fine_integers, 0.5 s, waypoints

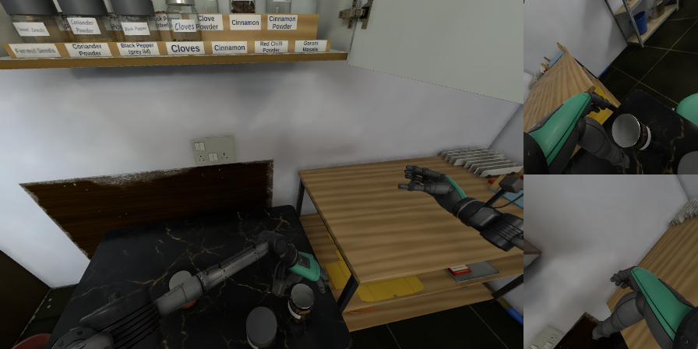R 566 -435 1109, 64 76 -15, 77 -64 1, 92, tips 15 -7 125, 20 101 126, 4 100 126, -12 101 122, -27 100 105. L 388 -133 820, 0 0 -100, 7 100 0, 96, tips 15 11 123, 21 -104 125, 4 -104 126, -13 -105 122, -28 -103 103. Base. Head 0 36. Camera 95 -3 1468, 81 0 -59, 0 -100 0
56633,-43475,110859,-18418,-8724,-15998,9246,1487,-699,12455,2047,10098,12551,426,9998,12554,-1249,10077,12189,-2745,9991,10469,38767,-13343,82024,-1142,-31345,-27,9600,1479,1062,12346,2071,-10442,12463,408,-10444,12558,-1283,-10496,12211,-2809,-10310,10298,0,0,0,-9,6197

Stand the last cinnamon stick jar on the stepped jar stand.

56594,-43263,110973,-18431,-8742,-16004,9250,1492,-711,12482,2040,10059,12545,429,9998,12558,-1241,10036,12180,-2738,9940,10502,38152,-13508,76213,-1139,-31349,21,9600,1486,1055,12349,2066,-10436,12464,414,-10462,12556,-1278,-10513,12206,-2790,-10292,10349,-2,35,4,-7,6191
